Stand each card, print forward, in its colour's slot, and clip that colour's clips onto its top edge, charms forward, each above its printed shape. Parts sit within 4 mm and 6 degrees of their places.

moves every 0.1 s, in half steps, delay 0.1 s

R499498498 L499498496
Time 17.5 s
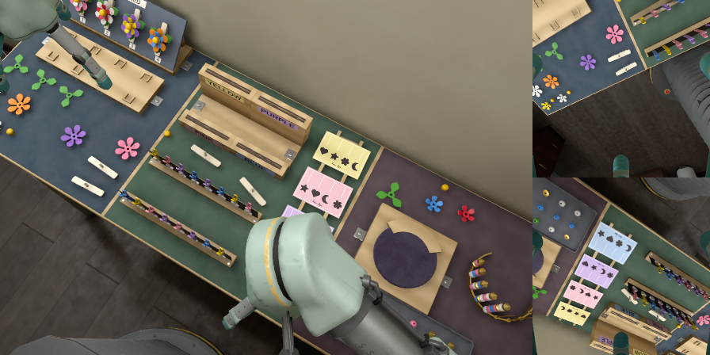C569 R513652267500600500411500546142t500418647i571541647m429541647e559614219 L431628345500600500589500454142t500582647i571459647m429459647e380586299

hold
R499490498e500492503 L499490496e510494502
R499476496e500478503 L499474498e510480502
R499456496e498460501 L499456498e510462502
R499438496e498446501 L499438498e511448501
R500430497e497436503 L499430496e513442500
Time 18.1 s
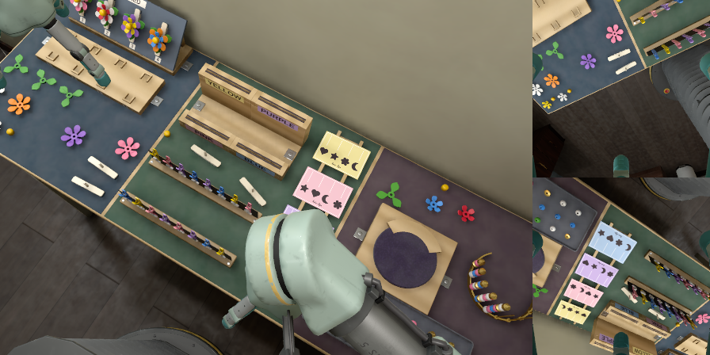C569 R513650267500600500411500546142t500418647i571541647m429541647e559611218 L431626345500600500589500454142t500582647i571459647m429459647e380583299

R499430498e497436503 L499430496e513442500
R499438498e497442503 L499438496e511446501
R499442498e498446504 L499444498e510448502
R499444498e500446503 L499444498e510448502
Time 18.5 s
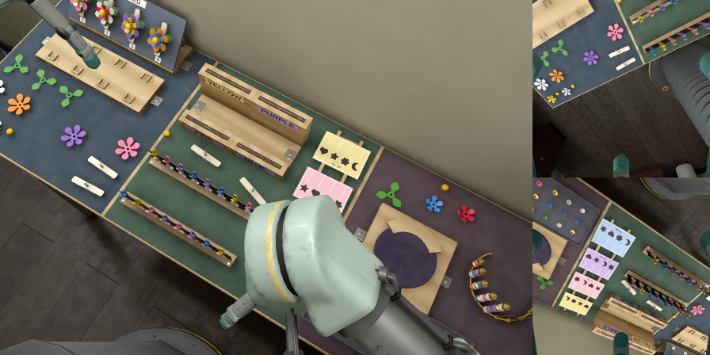C569 R513638267500600500411500546142t500418647i571541647m429541647e559601218 L431614345500600500589500454142t500582647i571459647m429459647e381573298

R499444498e500446503 L499444498e508448504
R499446498e500448503 L499446496e507450505
R499456496e503456503 L499456496e501454507
R500472497 L499472496
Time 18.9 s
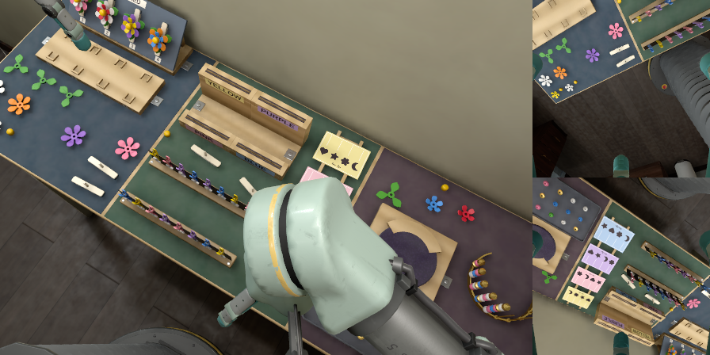C569 R513629267500600500411500546142t500418647i571541647m429541647e559592218 L431605345500600500589500454142t500582647i571459647m429459647e381564298

hold
R499496498
hold
hold
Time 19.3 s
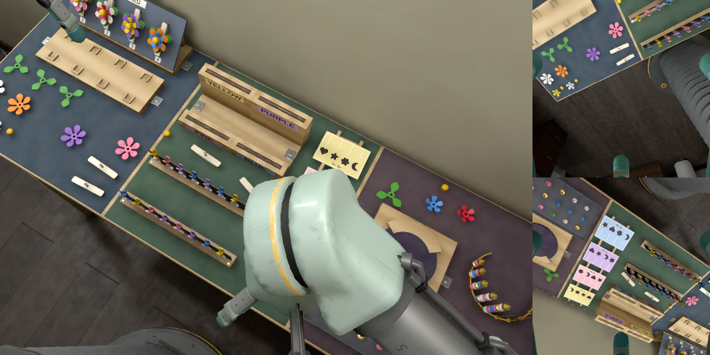C569 R513626267500600500411500546142t500418647i571541647m429541647e559588218 L431602345500600500589500454142t500582647i571459647m429459647e380560299

hold
hold
B504500499
B514500497
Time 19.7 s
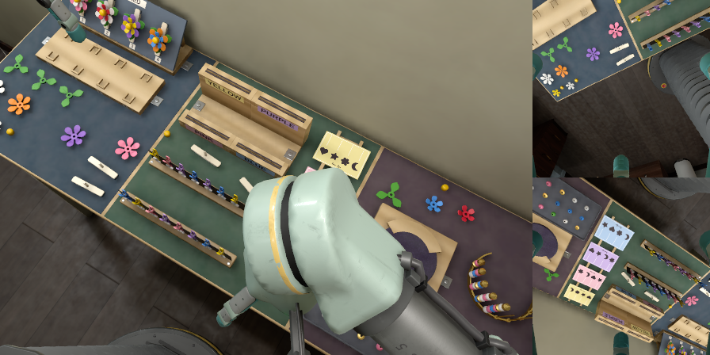C569 R513626267500600500411500546142t500418647i571541647m429541647e559588219 L431601345500600500589500454142t500582647i571459647m429459647e380560299

L500498500 B526499494
B536499492
B542498490
B546498489
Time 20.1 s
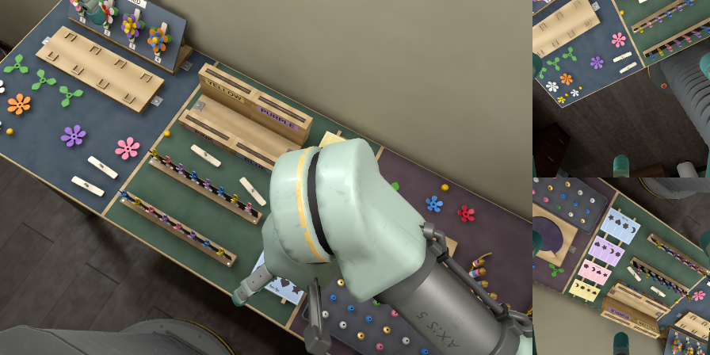C569 R517625273500600500412500547142t500418647i571541647m429541647e563588225 L437601352500600500588500453142t500582647i571459647m429459647e387560307

B546498489
B541499491
B533499492
B523499494
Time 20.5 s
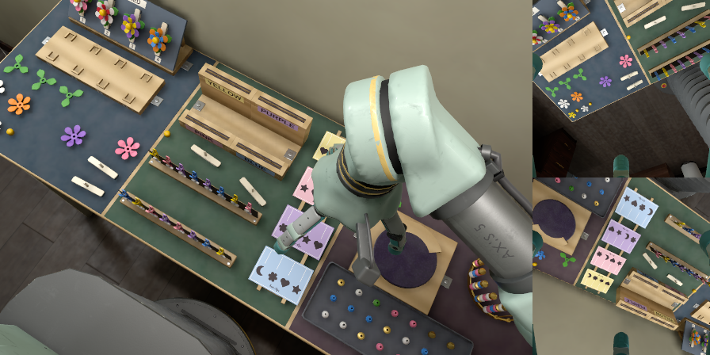C569 R531626289500600500413500550142t500418647i571541647m429541647e573588236 L453602371500600499587500450142t500582647i571459647m429459647e398560324

B512500497
hold
hold
hold
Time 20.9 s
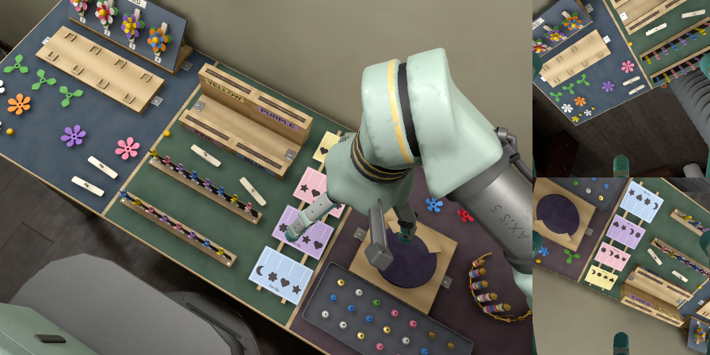C569 R533626291500600500414500550142t500418647i571541647m429541647e577588240 L456601373500600500586500450142t500582647i571459647m429459647e401559329

hold
hold
hold
hold
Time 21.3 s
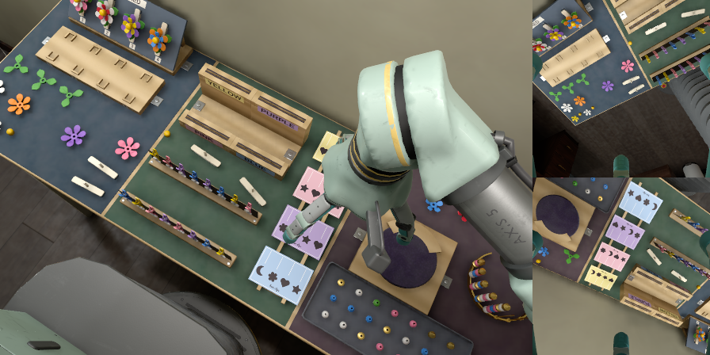C569 R533626291500600500414500550142t500418647i571541647m429541647e576588240 L456601373500600500586500450142t500582647i571459647m429459647e402560329

hold
hold
R490520490500494500500t500505500i496498500m504498500 L502502490498492501500t500493500i494503500m506503500
R484548487500488500500 L511510488495482504500t500488500i489506500m511506500
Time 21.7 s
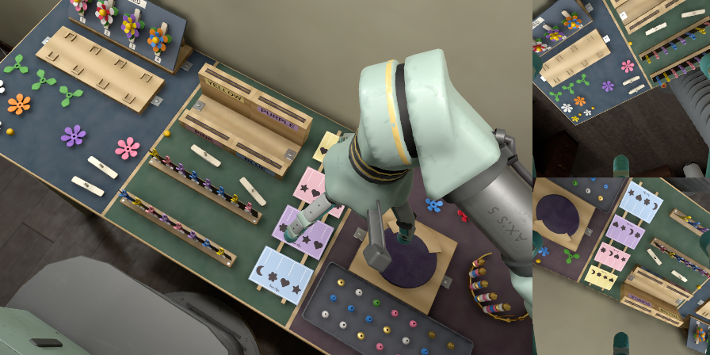C569 R533626291500600500414500550142t500418647i571541647m429541647e576588240 L456601373500600500586500450142t500582647i571459647m429459647e402560330

R474586480500478500500i496498500m504498500 L520520484492470506500t500489500i490506500m510506500
R467608475500472500500t500502501i496498501m504498501 L526526479491462508500t500491500i491506500m509506500
R461622467500468500500t500510503i487492504m513492504 L527528473489456509500t500494500i491506500m509506500
R457626466500466500500t500501501i497498501m503498501 L527528470489454509500t500495500i490506500m510506500
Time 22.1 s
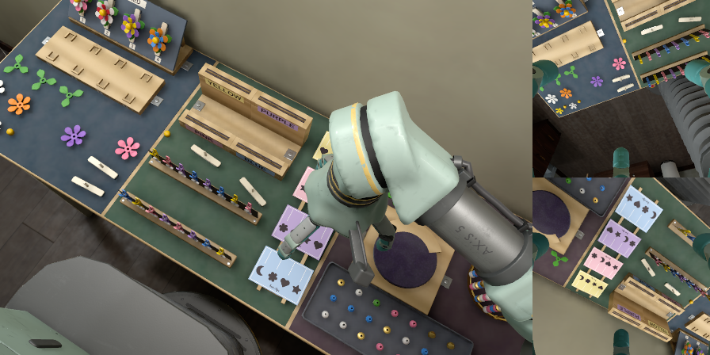C569 R530637289500600500409500542136t500423647i566538647m434538647e578596241 L458604371498600496592501462122t500569647i560466647m440466647e405561330

R455628464500466500500t500506501i491494502m509494502 L527528470489452512500t500495500i490505500m510505500
R455628467500466500500t500497499i503502499m497502499 L527528470489452512500t500493500i490505500m510505500
R458630467500468500500t500504500i495497500m505497500 L529528472488452510500t500492500i490505500m510505500
R462632472501470502500t500495498i508505497m492505497 L529530472489454509500t500492500i490506500m510506500
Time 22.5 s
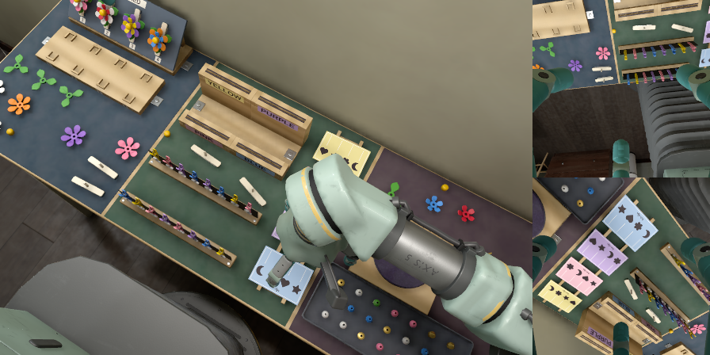C569 R522661283501600500402501521122t500428649i559534649m441534649e579610243 L464610366493599488599506491096t500561647i546473647m454473647e411563331

R467634475501472502500t500496498 L527530473489454509500t500492500i490506500m510506500
R472634479500474500500 L526530471489454509500t500492500i490506500m510506500
R479634484500476500500m497502499 L526528471489454509500t500491500i489506500m511506500
R487632487500480500500 L526528471489454509500t500490500i494503500m506503500
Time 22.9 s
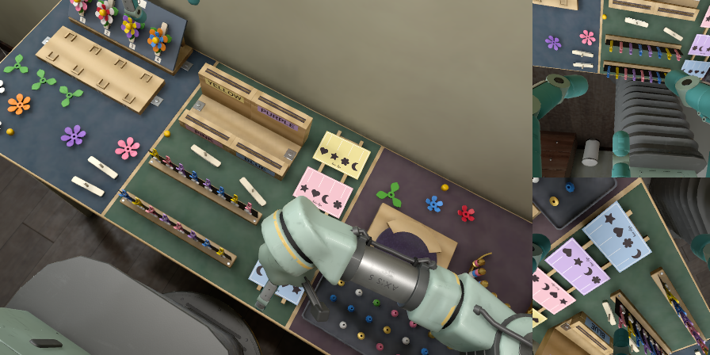C569 R517683279500600500400500505134t500424647i565538647m435538647e577625244 L468615362493598479598511517072t500551647i535480647m465480647e415566333

R492614493500484500500 L527528473489454509500t500488500i495503500m505503500
R497588497 L527530473488452510500t500488500i497502500m503502500
R499550498502494499500 L527530473488452510500t500497499i496503499m504503499
L526530471488454510500t500489497i484509495m516509495
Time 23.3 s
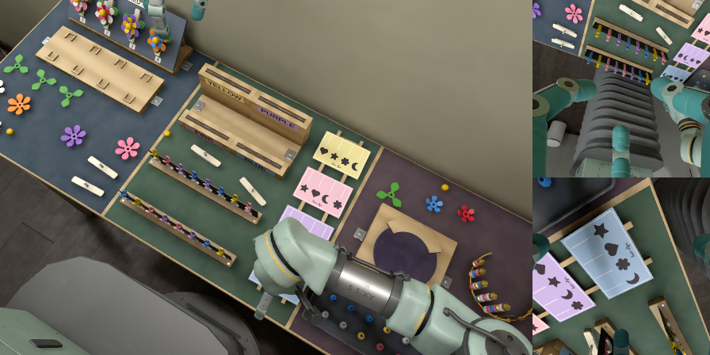C569 R516702278500600499400500497135t500424646i566538647m435538647e575637242 L473620358494596471589518541053t500537647i529483647m471483647e418571335

R500504497 L526528471490454510500t500497499i497502499m503502499
L526528471489454509500t500489497i490506496m510506496
L526528471489452509500t500500501i507496502m493496502
R499498498 L526530471489452509500
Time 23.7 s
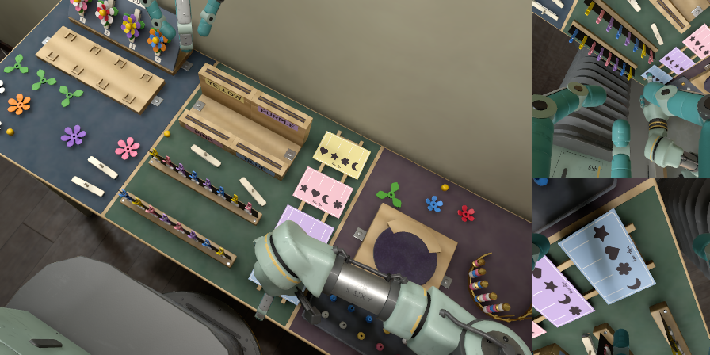C569 R516704278500600500400500496135t500424646i566538647m435538647e575639241 L478625354497593464575526561033t500529645i520489644m480489644e420575337

L526530471488452510500t500503502
L526530471488454510500
L526530471488454510500
L526528471489454509500
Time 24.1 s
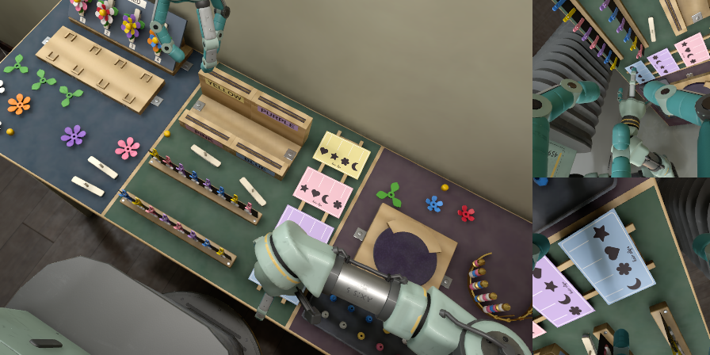C569 R516704278500600500400500496135t500424646i566538647m435538647e575639241 L483630349503590457554535577046t500532646i527485646m473485646e419581339

L526528471489452509500
L526528471489452509500
L524530470489452509500
L524530473489452512500
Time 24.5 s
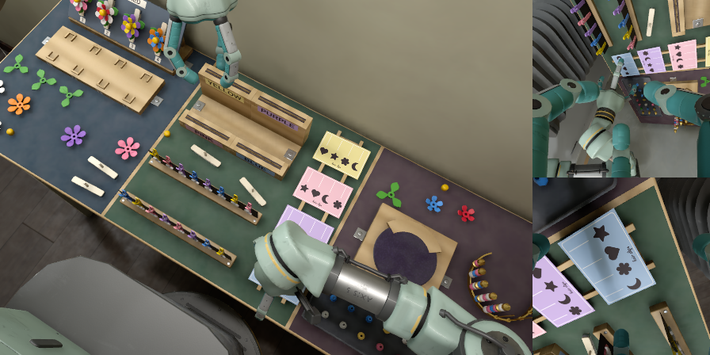C569 R516704278500600500400500496135t500424646i566538647m435538647e575639241 L488635345510588453530542586046t500532646i527485646m473485646e418587342

L524528470488452510500
L526528471488454510500
L526528471489454509500
L526528471489454509500
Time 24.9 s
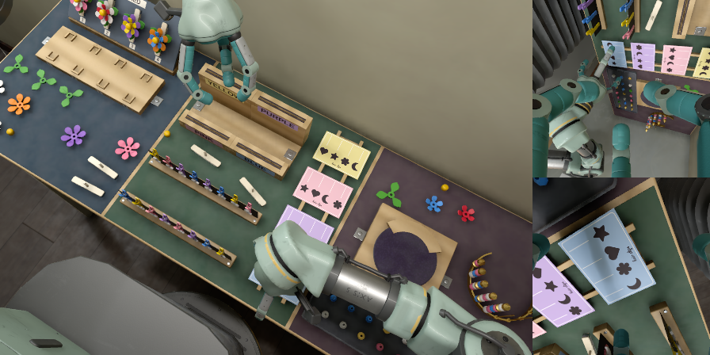C569 R516704278500600500400500496135t500424646i566538647m435538647e575639241 L492640341518585451505549587046t500532646i527484646m473485646e416593343

L524528470489452509500
L524528470489452509500
L524530470488452510500
L526528471488452510500
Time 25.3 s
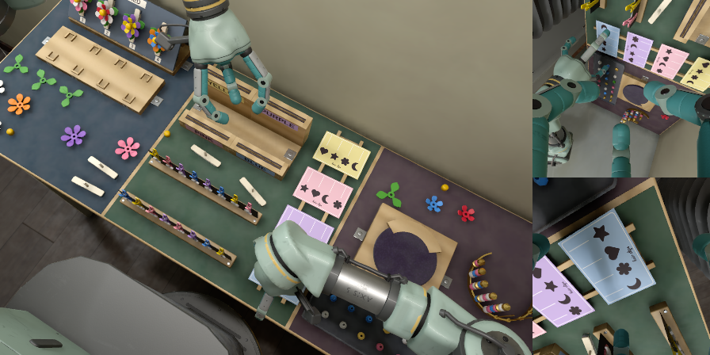C569 R516704278500600500400500496135t500424646i566538647m435538647e575639241 L497645336526584452479554582046t500532646i527484646m473485646e414598345

L526530471488452510500
L524526473489454509500
L521522475491462508500
L515516480492470506500
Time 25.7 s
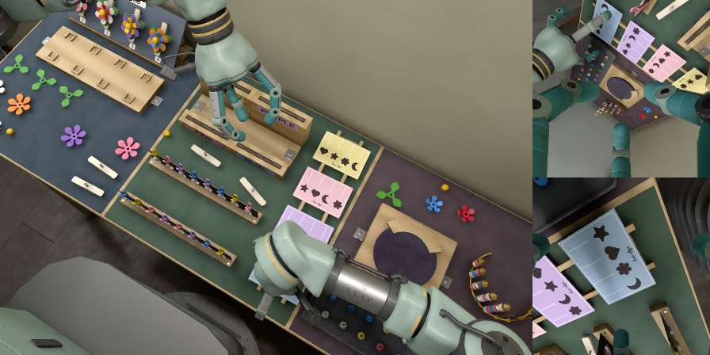C569 R516704278500600500400500496135t500424646i566538647m435538647e575639241 L502650332534582454456557569046t500532646i527484646m473485646e412603346

L510508487495482504500
hold
hold
L499498498
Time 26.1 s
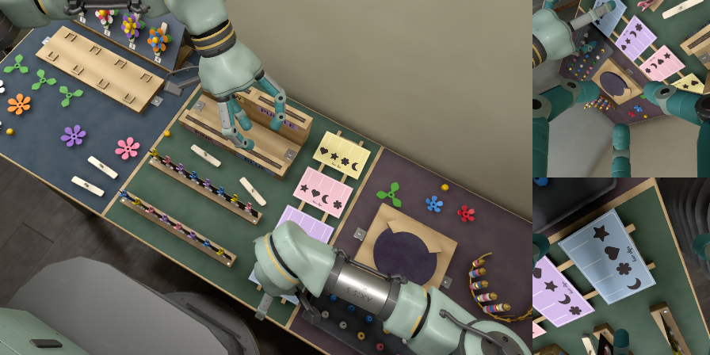C569 R516704278500600500400500496135t500424646i566538647m435538647e575639241 L504652330537582456447558562046t500532646i527484646m473485646e412605346

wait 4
R497496497 L497496497
R497494497 L496496495
hold
L497496497
hold
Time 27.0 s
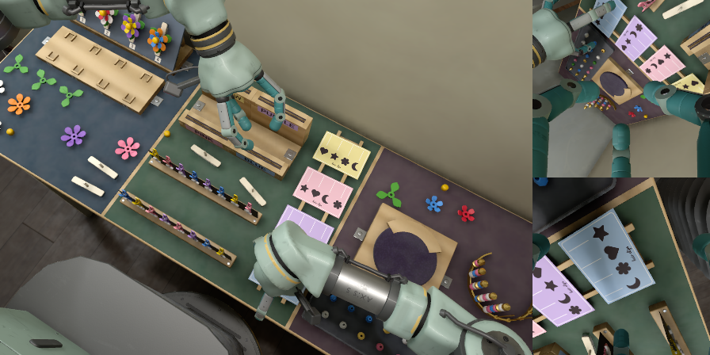C569 R516703278500600500400500496135t500424646i566538647m435538647e575639242 L504652330537582456448558563046t500532646i527484646m473485646e412605346

hold
R499520498
R497544497
R497564497
R497568497501500502500
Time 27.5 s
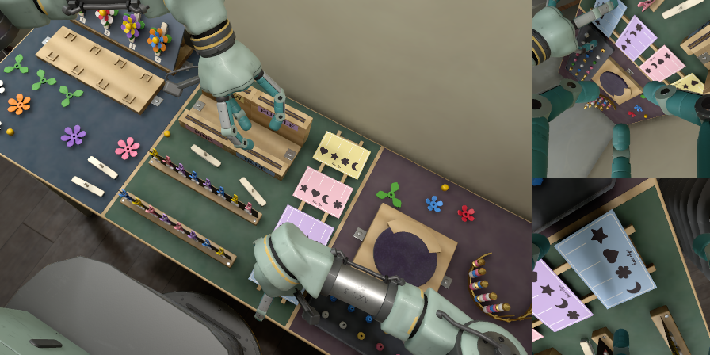C569 R516707278500600500400500496135t500424646i566538647m435538647e575641241 L504652330537582456448558563046t500532646i527484646m473485646e412605346

R499556496
R500540497
R499522498500500500500
hold
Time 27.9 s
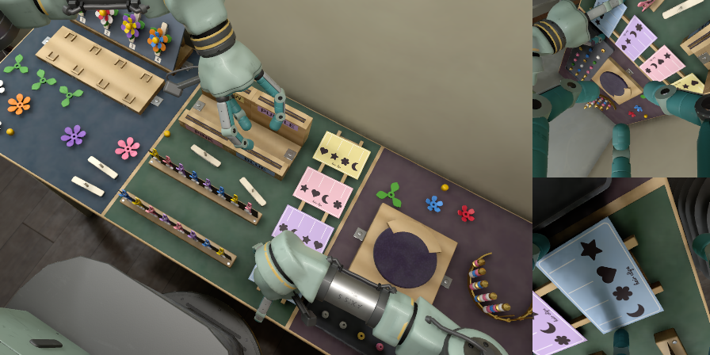C569 R516717278500600500400500496135t500424646i566538647m435538647e573647239 L504652330537582456448558563046t500532646i527484646m473485646e412605346

hold
hold
Rt500507500i496498500m503498500
Rm504498500
Ri496497500
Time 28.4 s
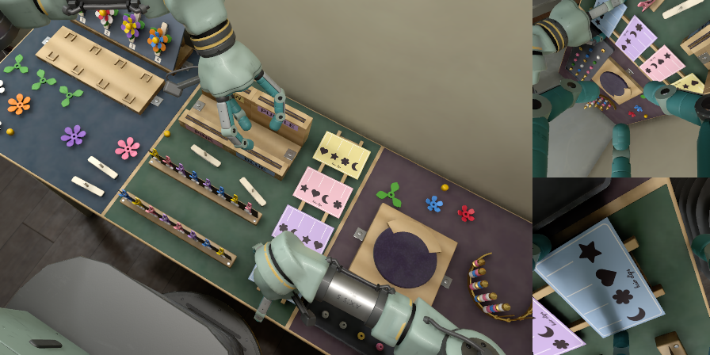C569 R516717278500600500400500496131t500427646i564537647m435537647e573648239 L504652330537582456448558563046t500532646i527484646m473485646e412605346

Rt500502500i496497500m502499500
Rt500500501i497498501m504497501
Rt500502501i496498501m506496502
Rt500503501i496498501m507495502
R500498497t500504501
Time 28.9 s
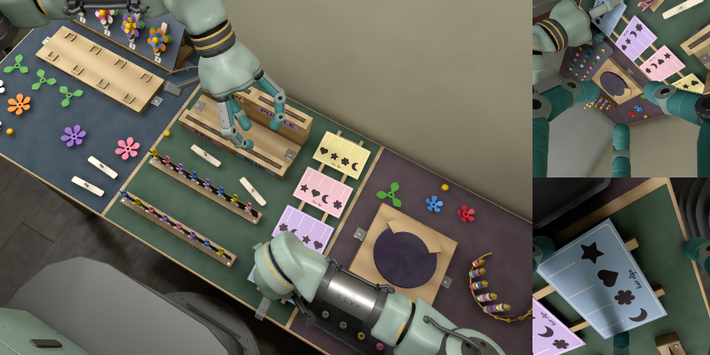C569 R515717278500600500400500496126t500428646i560534647m437537646e573648239 L504652330537582456448558563046t500532646i527484646m473485646e412605346

Rt500504501
hold
Ri499499500
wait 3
R499496498i500499500m505494501
R499480498502498499500
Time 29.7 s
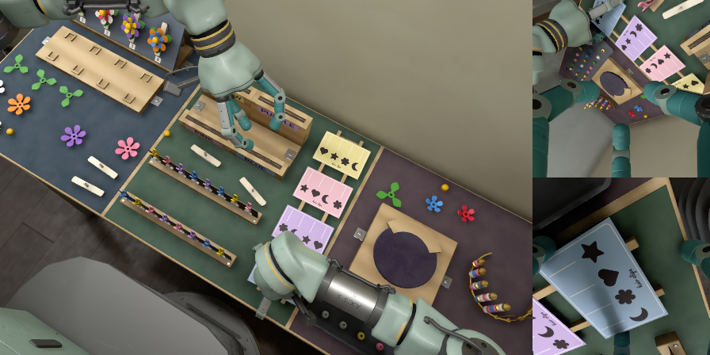C569 R516717278500600500400500496122t500429647i556533647m438537647e573648239 L504652330537582456448558563046t500532646i527484646m473485646e412605346

R499458498503496500500
R499424498510488500500i499500500
R499396498517480502500
R498380501523472502500
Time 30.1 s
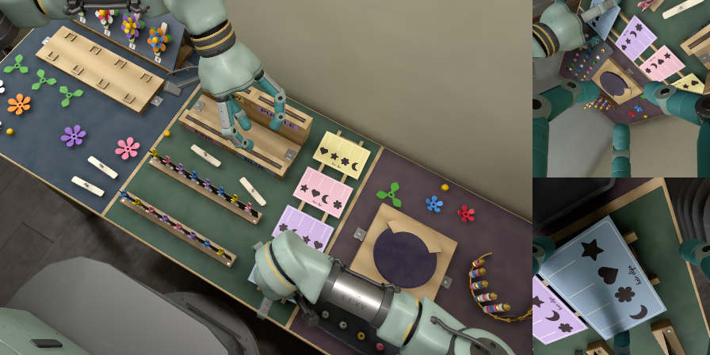C569 R516710278500600503400500492122t500429647i556532647m439536647e574645239 L504652330537582456448558563046t500532646i527484646m473485646e412605346

R498378507527468504500e530420486
R499392518528466503500e526432484
R498412530531464503500e520446481
R497432538531462503500
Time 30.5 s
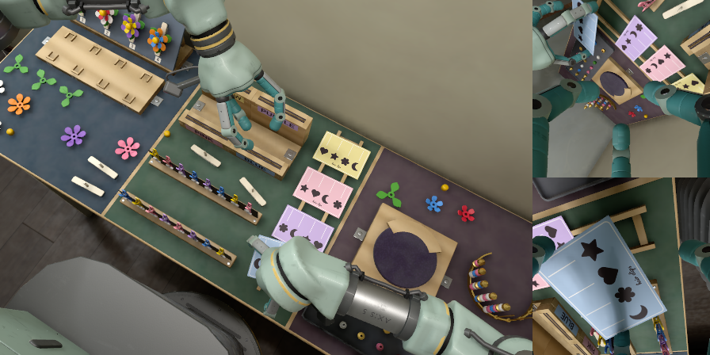C569 R516691280496598517403500475122t500428647i556532647m439536647e579633237 L504652330537582456448558563046t500532646i527484646m473485646e412605346

R497446544531462503500
R498456548531462503500
R498466551531462503500
R497472554532462502500
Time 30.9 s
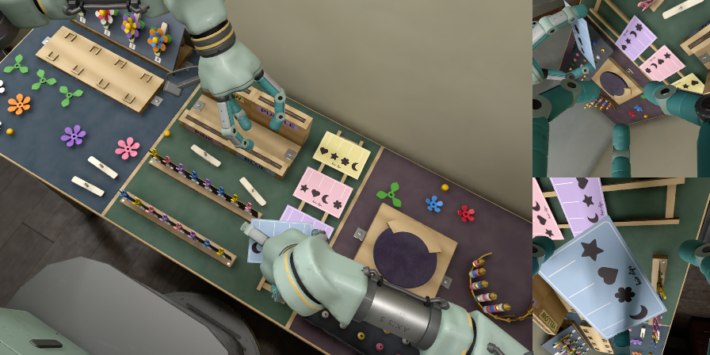C569 R515682288488594533411505455122t500428647i556532647m439536647e582628233 L504652330537582456448558563046t500532646i527484646m473485646e412605346

R496476555532464502500
R496478555532464502500
R497478557532464505500
R497480557532462505500
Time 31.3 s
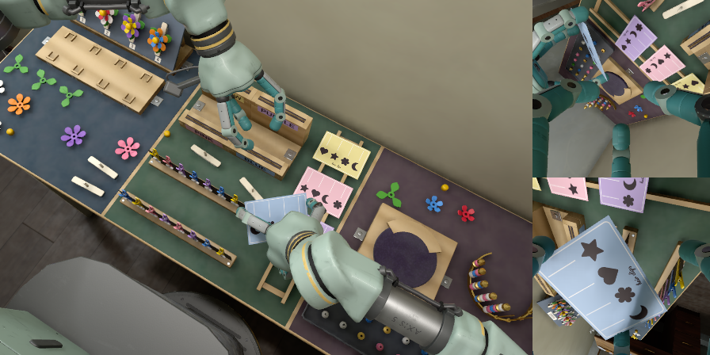C569 R514679297479587545422513439122t500428647i556532647m439536647e583629230 L504652330537582456448558563046t500532646i527484646m473485646e412605346

R498480558532462505500
R498480558532462502500
R497480559532462502500e499506498
R495480558531464503500
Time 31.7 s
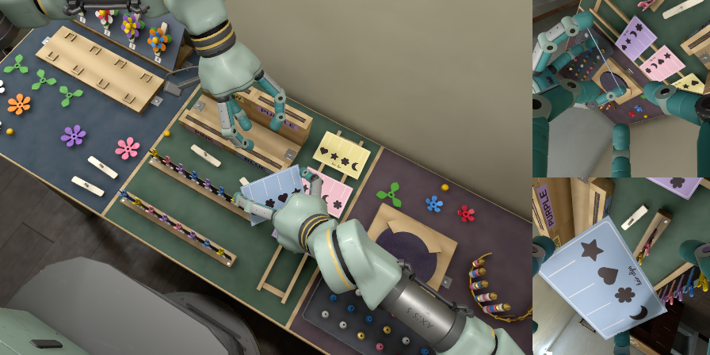C569 R514675307466577554437523426122t500428647i556532647m439536647e583631226 L504652330537582456448558563046t500532646i527484646m473485646e412605346

R496480555531464503500
R497482547527470504500
R496486537523476502500
R498490523
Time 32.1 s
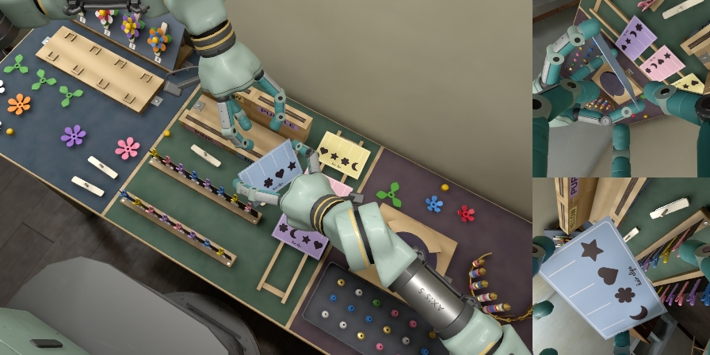C569 R513672317453567558451535420122t500428647i556532647m439536647e583632227 L504652330537582456448558563046t500532646i527484646m473485646e412605346

hold
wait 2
R497498497500500500500
hold
hold
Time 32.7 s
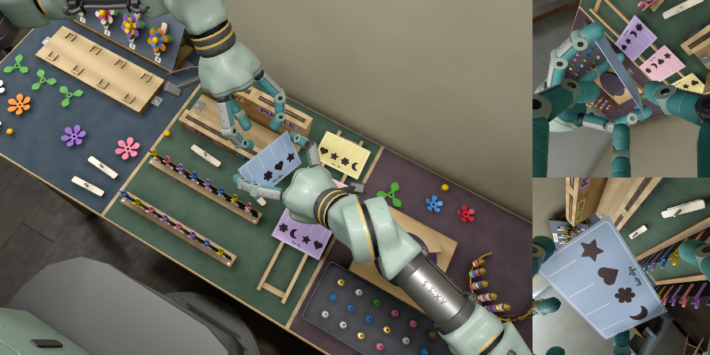C569 R513672319451564559454538420122t500428647i556532647m439536647e583632227 L504652330537582456448558563046t500532646i527484646m473485646e412605346

L501512492499498498500t500495500i496502500m504502500
L505526483497496497500
L510542474496494495500i496502500m504502500
L514546470t500495500i496502500m504502500
L517542473i496502500m504502500
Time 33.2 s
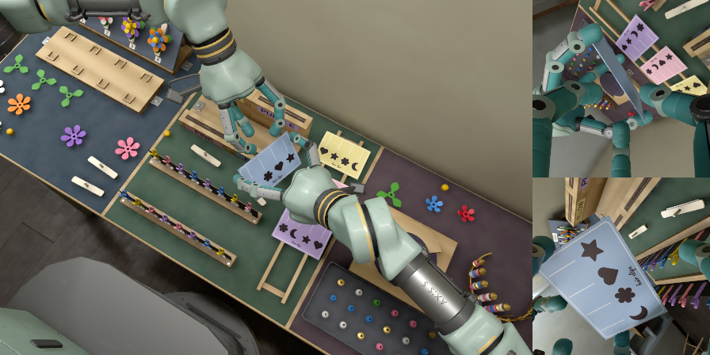C569 R513672319450564559454538420122t500428647i556532647m439536647e583632227 L505655329539581455447559561038t500527646i523486646m477486646e412608346

L515534477t500495500i496502500m504502500
L510522484t500495500i496502500m504502500
Lt500495500i496503500m504502500
Lt500495500i496503500m504503500
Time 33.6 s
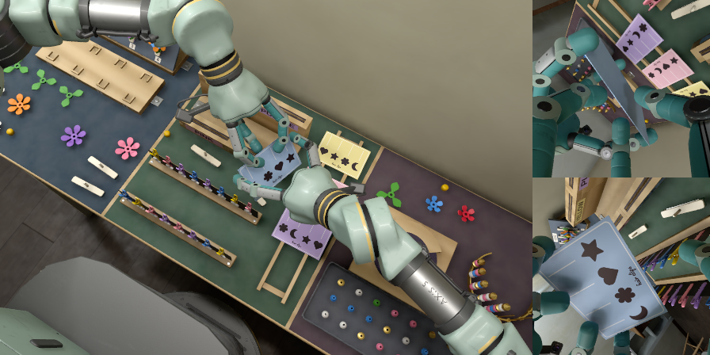C569 R513672319451564559454538420122t500428647i556532647m439536647e583632227 L507662325540580455447560560028t500521646i519488646m481489646e413613346

Lt500495500i496503500m504503500
Lt500495500i496502500m504503500
Lt500495500i496502500m504502500
Lt500495500i496502500m504502500
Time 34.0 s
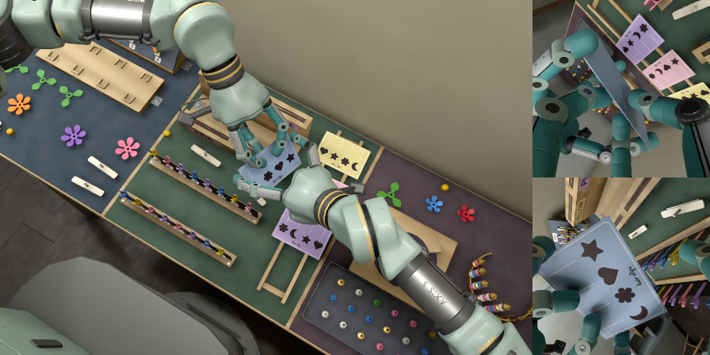C569 R513672319451564559454538420122t500428647i556532647m439536647e583632227 L508662325540580455447560560017t500515646i515492647m485492647e414613346

Lt500495500i496502500m504502500
Lt500495500i496503500m504503500
Lt500495500i496503500m504503500
Lt500499500i495503500m505503500
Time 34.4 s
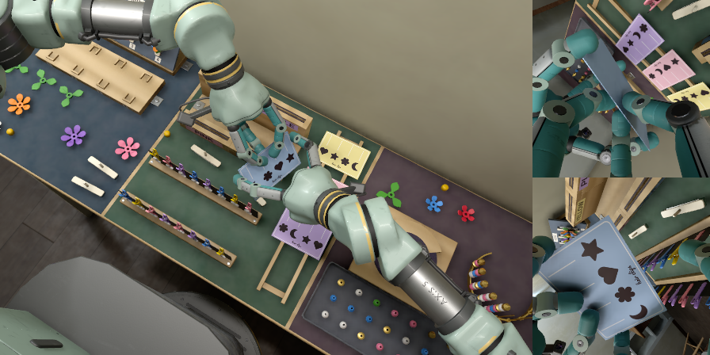C569 R513672319451564559454538420122t500428647i556532647m439536647e583632227 L508662325540580455447560560008t500510647i511493647m489494647e414613346

Lt500501500i495503500m500500499
Li494503499
Lt500494497i497503497m504503497
Rt500502500m501497500 Lt500490496i493505494m509506496
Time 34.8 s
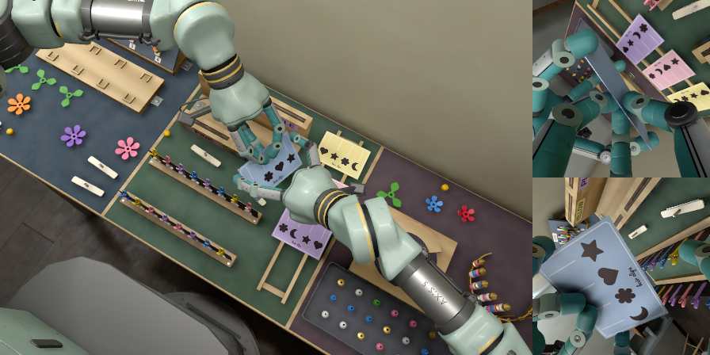C569 R513672319451564559454538420122t500428647i556532647m439536647e583632227 L508662325540580455447560560003t500510647i507495648m491495646e414613346

Rt500501500m501500500 Lt500488495i490507493m513507494
Rt500498500i501501500m499501500 Lt500490495i490507493m511507494
Rt500497500i503502500m498501500
Rt500496500i504502500m496502500
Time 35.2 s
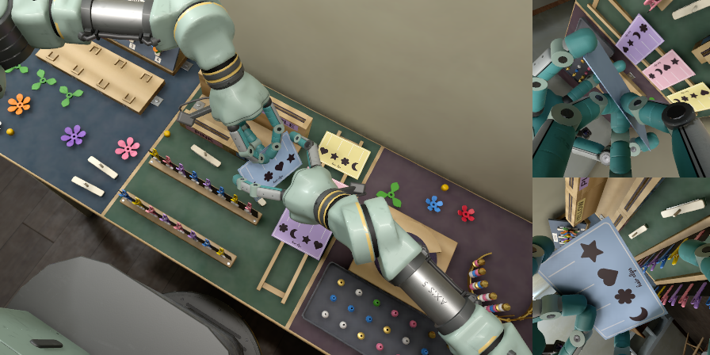C569 R513672319451564559454538420123t500428647i556532647m439537646e583632227 L508662325540580455447560560000t500508647i506495646m494495646e414613346

Rt500496500i507504500m496502500
Rt500499500i507504499m498500500
hold
hold
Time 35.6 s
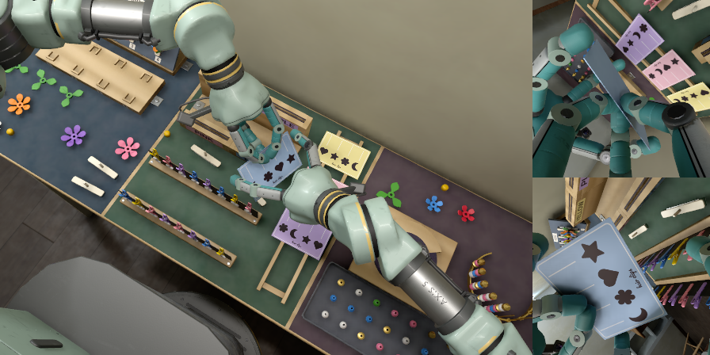C569 R513672319451564559454538420134t500423647i562536647m434539646e583632227 L508662325540580455447560560000t500507647i506495646m494495646e414613346

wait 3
R505488491
R517474476
R528464462494508499500
R533466452486518499500
